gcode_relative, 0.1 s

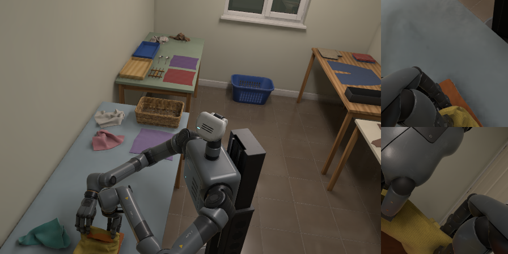R 598 19 919, 19 44 -88, 37 80 48, 5, tips 16 28 123, 24 49 125, 6 50 126, -13 48 121. L 485 66 920, 18 45 -88, 31 82 48, 3, tips 15 -36 124, 24 -55 124, 6 -56 125, -13 -50 121. Base. Camera 506 933 2098, -28 -77 -57, -95 29 9

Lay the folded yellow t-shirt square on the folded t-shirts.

T1 G91 G1 X-1.9 Y-4.8 Z-3.9 A0.7 B-0.6 C-0.1 S0.0
T2 G91 G1 X-2.6 Y-4.3 Z-4.2 A0.3 B-0.3 C0.0 S0.0
